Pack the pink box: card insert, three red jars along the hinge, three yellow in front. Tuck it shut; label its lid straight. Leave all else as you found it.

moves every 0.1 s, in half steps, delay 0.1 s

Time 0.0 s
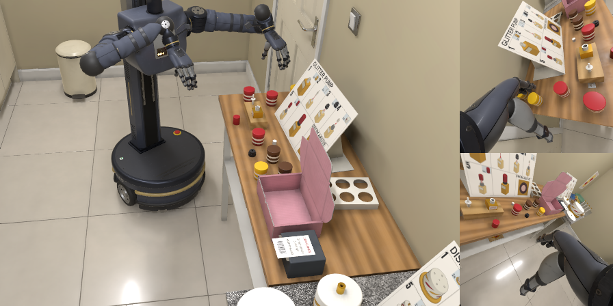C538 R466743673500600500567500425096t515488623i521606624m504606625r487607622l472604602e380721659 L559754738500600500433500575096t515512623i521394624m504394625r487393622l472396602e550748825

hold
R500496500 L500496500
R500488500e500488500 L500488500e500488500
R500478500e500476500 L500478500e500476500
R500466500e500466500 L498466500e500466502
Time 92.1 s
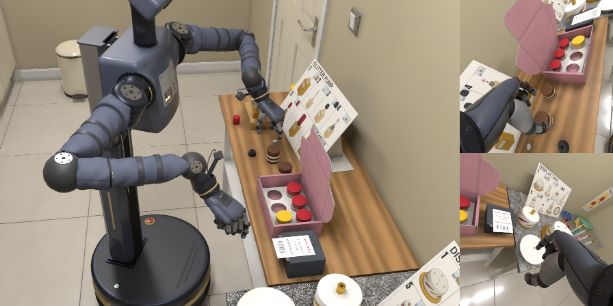C538 R512745475505600497588495452039t515510624i514583625m507544574r490540566l479539560e411688464 L547758607499600496417501556045t515494624i515413625m507457574r490460566l479461559e523712701

L504490610500498502500
L506490609500496502500
L508492609
L510494608
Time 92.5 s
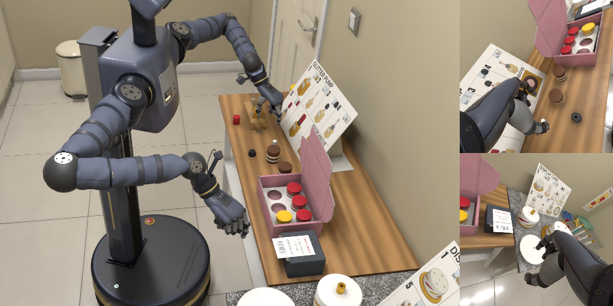C538 R512745475505600497588495452039t515510624i514583625m507544574r490540566l479539560e411688464 L548755630498600496416501554045t515494624i515413625m507457574r490460566l479461559e505703721

L512494608500498500500
L514494608
L518498609502498500500
L520500608
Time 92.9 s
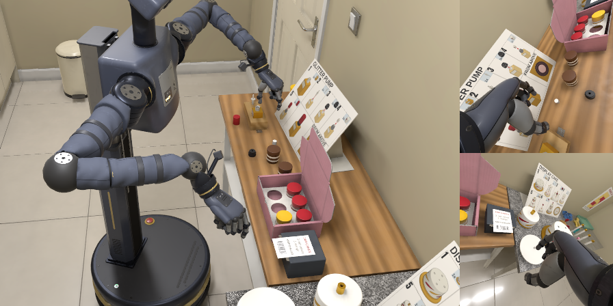C538 R512745475505600497588495452039t515510624i514583625m507544574r490540566l479539560e411688464 L550754653499600496416501554045t515494624i515413625m507457574r490460566l479461559e485693731

L524502607500498500500
L526502607e453484511
L528506606500498500500
L534506603500498500500
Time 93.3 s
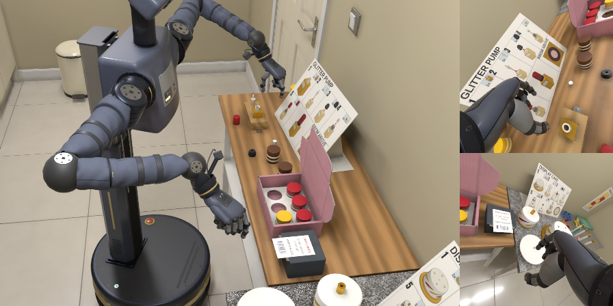C538 R512745475505600497588495452039t515510624i514583625m507544574r490540566l479539560e411688464 L555755676499600496415501552045t515494624i515413625m507457574r490460566l479461559e473687735

L535510603
L539512602
L545516599502498500500
L550518595
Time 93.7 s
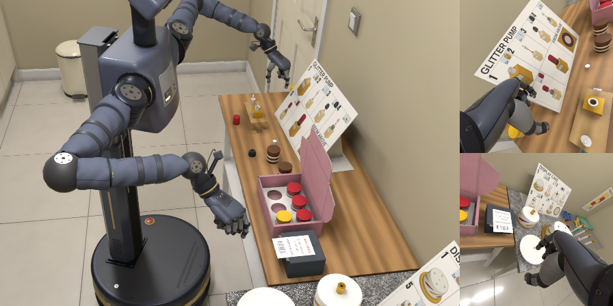C538 R512745475505600497588495452039t515510624i514583625m507544574r490540566l479539560e411688464 L563757699498600496414500551045t515494624i515413625m507457574r490460566l479461559e470687735

L554520592
L559524587
L566528582
L570534574
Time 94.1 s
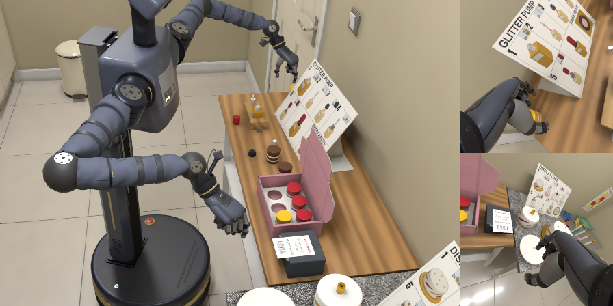C538 R512745475505600497588495452039t515510624i514583625m507544574r490540566l479539560e411688464 L575762718498600496414500551045t515494624i515413625m507457574r490460566l479461559e479691733

L565532561
L553528545
L537520527
L517510511
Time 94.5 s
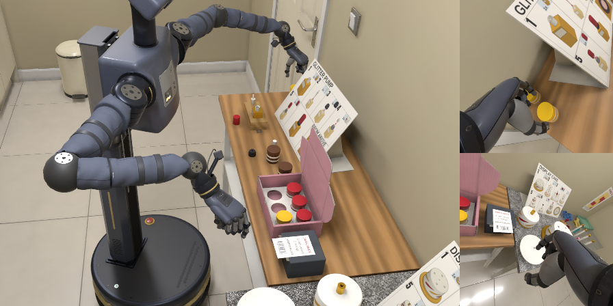C538 R512745475505600497588495452039t515510624i514583625m507544574r490540566l479539560e411688464 L588768730498600496414500551045t515494624i515413625m507457574r490460566l479461559e496699726

hold
hold
L500500502500500500500
hold
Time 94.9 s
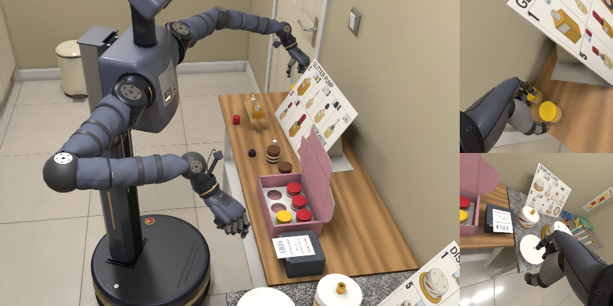C538 R512745475505600497588495452039t515510624i514583625m507544574r490540566l479539560e411688464 L588769731498600497414500551045t515494624i515413625m507457574r490460566l479461559e497700726

hold
hold
hold
L498520498
L500542500
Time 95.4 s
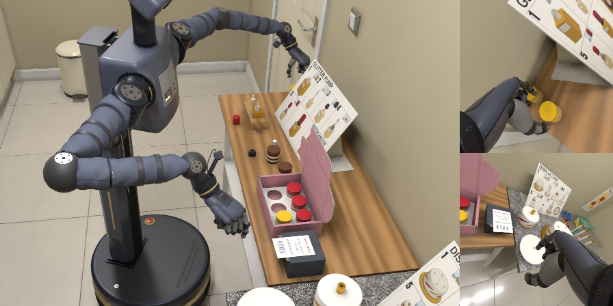C538 R512745475505600497588495452039t515510624i514583625m507544574r490540566l479539560e411688464 L588769731498600497414500551045t515494624i515413625m507457574r490460566l479461559e497700726

L502548500
L500542500
L500536500
L500528500e512508491
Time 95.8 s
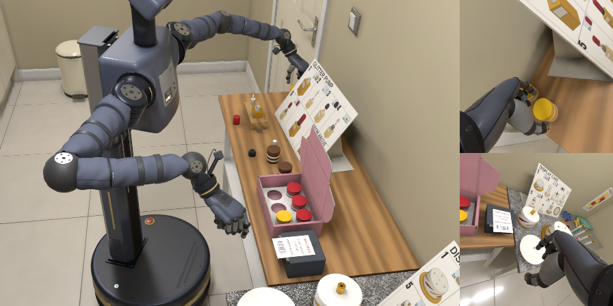C538 R512745475505600497588495452039t515510624i514583625m507544574r490540566l479539560e411688464 L589778731498600496414500551045t515494624i515413625m507457574r490460566l479461559e500704724

L500516500
hold
hold
Lt500496500i500504500
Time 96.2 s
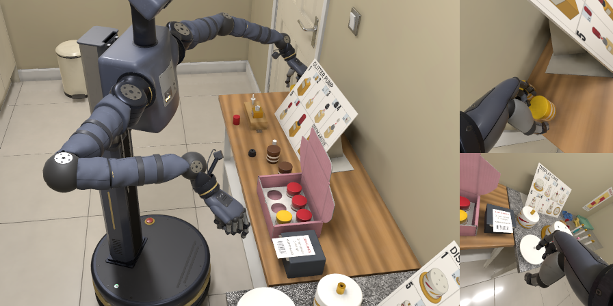C538 R512745475505600497588495452039t515510624i514583625m507544574r490540566l479539560e411688464 L589782731498600497414500551045t515494624i515413625m507457574r490460566l479461559e501705723

Lt500488500i500512500
Li500512500
Lt500489500i500512500
Lt500502500i501501500
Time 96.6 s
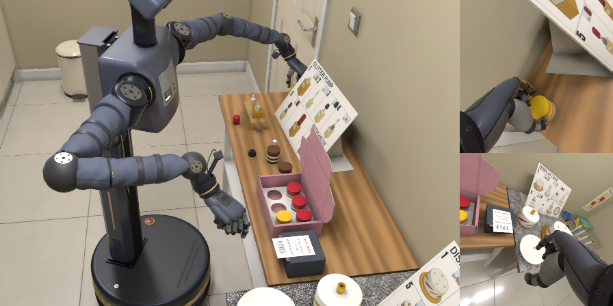C538 R512745475505600497588495452039t515510624i514583625m507544574r490540566l479539560e411688464 L588782731498600497414500551032t515486624i515422625m507457574r490460566l479461559e501705723

Lt501490499i502512498m500500499r500500499l500500499
Lt502477495i503523494m500500497r500500497l501500497
Lt502468492i503530491
Lm500500497r500500497l501499497
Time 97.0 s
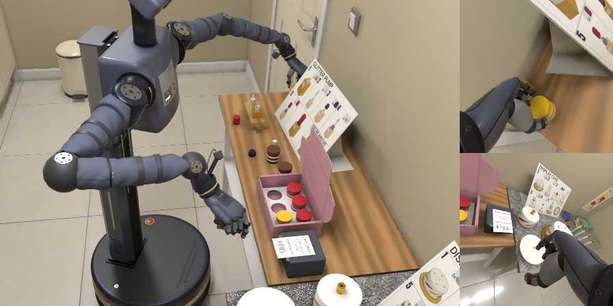C538 R512745475505600497588495452039t515510624i514583625m507544574r490540566l479539560e411688464 L588782731498600497414500551030t515485624i515424625m507457573r490460565l479461558e501705723

Lt502468492i504532491m500500497r500500497l501499497
Lm500500497
Lm500500497r500500497l500500498
hold
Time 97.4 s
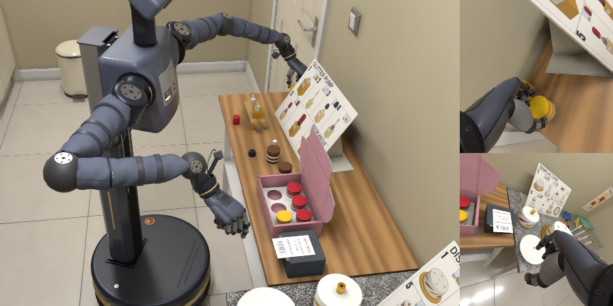C538 R512745475505600497588495452039t515510624i514583625m507544574r490540566l479539560e411688464 L588782731498600497414500551029t515484624i514425625m507457569r490460561l479460555e501705723

L500496500m500500497r500499497l500500498
L500480500
L498462498
L482454494t502467491m500499498r499499498l500499499
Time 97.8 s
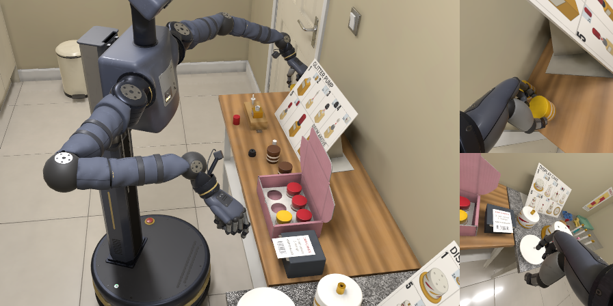C538 R512745475505600497588495452039t515510624i514583625m507544574r490540566l479539560e411688464 L589779731498600497414500551029t515484625i514425625m507457565r490459558l479460552e500703724

L464454488
L442454470
L427456451t501468491m500499499r500498499l500499499
L423460433500502500500
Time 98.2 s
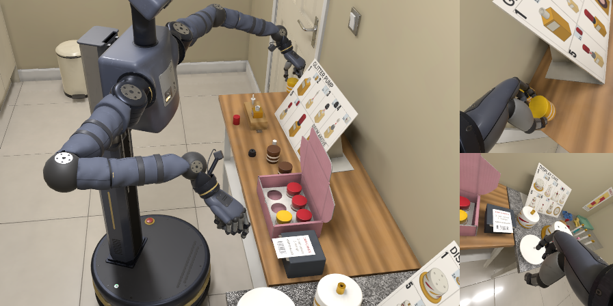C538 R512745475504600497588495452039t515510624i514583625m507544574r490540566l479539560e411688464 L582771728498600497414500551029t515484624i514424625m507456563r490458556l478459551e490697730

L429464422
L437466412498504500500
L442470406
L449474403e464486506
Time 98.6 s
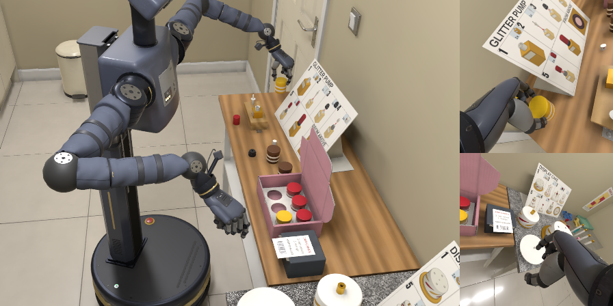C538 R512745475505600497588495452039t515510624i514583625m507544574r490540566l479539560e411688464 L567763712499600497415500552030t514484624i514424625m507455563r490457556l478458551e474688734

L455476399498502502500
L462476396
L464480395498502500500
L469482392498504500500
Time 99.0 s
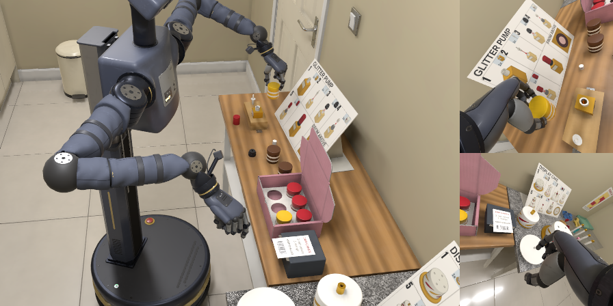C538 R512745475505600497588495452039t515510624i514583625m507544574r490540566l479539560e411688464 L557758690498600497415500553030t514484624i514424625m507455563r490457556l478458551e469685735

L473484391
L477486390
L480488392500502500500
L484488391500504500500
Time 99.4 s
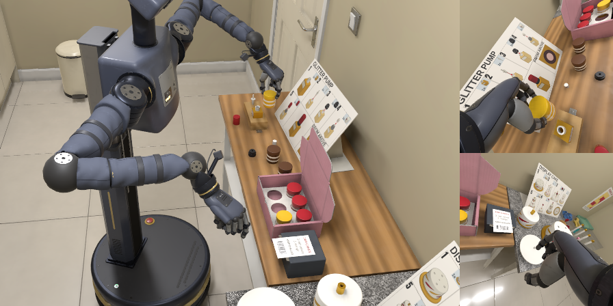C538 R512745475505600497588495452039t515510624i514583625m507544574r490540566l479539560e411688464 L552754667498600497416500555030t514484624i514424625m507455563r490457556l478458551e474688734

L485488389
L487492388498502500500
L489494390498502500500e594544452
L493494389500504500500e601540440
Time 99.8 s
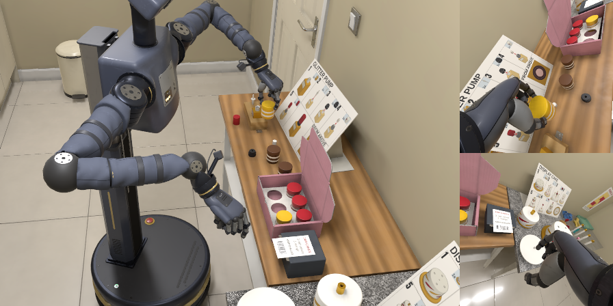C538 R512745475505600497588495452039t515510624i514583625m507544574r490540566l479539560e411688464 L549752643498600497418501557030t514484624i514424625m507455563r490457556l478458551e490696729

L495494388e602544426
L495498388500502500500e598544414
L497500388500502500500e591540406
L499500387e584534401
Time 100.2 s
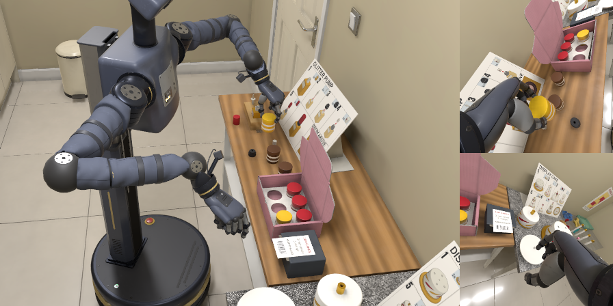C538 R512745475505600497588495452039t515510624i514583625m507544574r490540566l479539560e411688464 L548751620498600497419500558030t514484624i514424625m507455563r490457556l478458551e512705715

L502502389500504500500e573530395
L502504389e562526394
L504506388e553522390
L505508388500502498500e543520390
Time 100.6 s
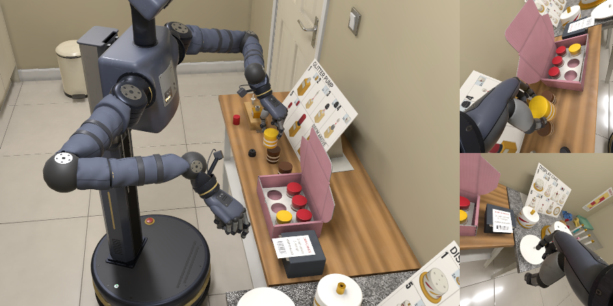C538 R512745475505600497588495452039t515510624i514583625m507544574r490540566l479539560e411688464 L548752593497600497420500560030t514484624i514424625m507455563r490457556l478458551e531713687

L506510390e533516392
L508514392500502498500e525512392
L510516391e515512396
L511524393498502500500e507512396
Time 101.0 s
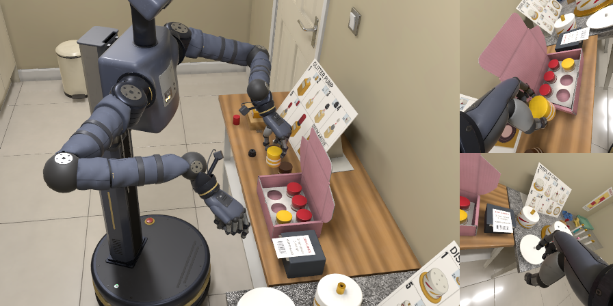C538 R512745475505600497588495452039t515510624i514583625m507544574r490540566l479539560e411688464 L550754572498600498421500561030t514484624i514424625m507455563r490457556l478458551e536715669

L511530395498502500500e498514400
L512540401e491516406
L513550411500502498500
L511554438
